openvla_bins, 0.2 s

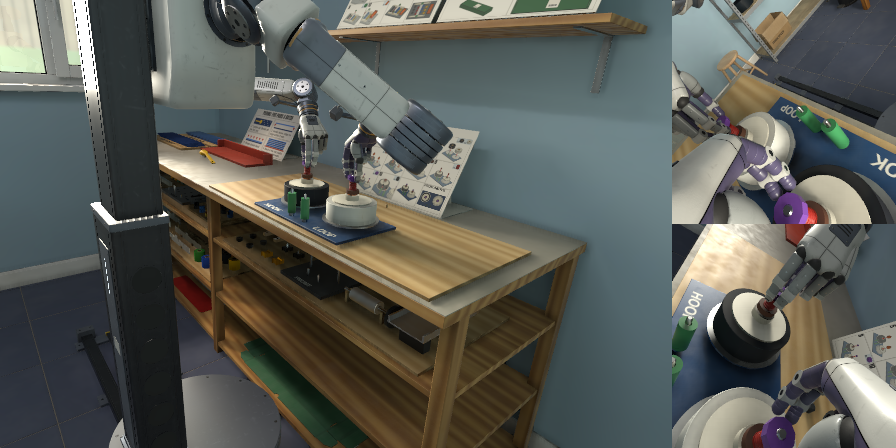R 48 -132 1138, -4 94 32, -31 -32 90, 35, tips 15 22 124, 24 72 125, 6 72 125, -9 40 62, -22 40 56. L -87 -193 1290, -6 94 34, -34 -34 88, 37, tips 15 -21 124, 24 -73 126, 6 -72 125, -10 -39 62, -22 -39 57. Base. Camera 1208, 5 -94 -33

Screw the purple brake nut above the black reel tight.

128 128 128 132 55 103 96 128 128 128 128 128 128 128 128 128 128 128 128 128 128 128 128 128 128 131 56 103 98 128 128 128 128 128 128 128 128 128 128 128 130 128 128 129 128 128 128
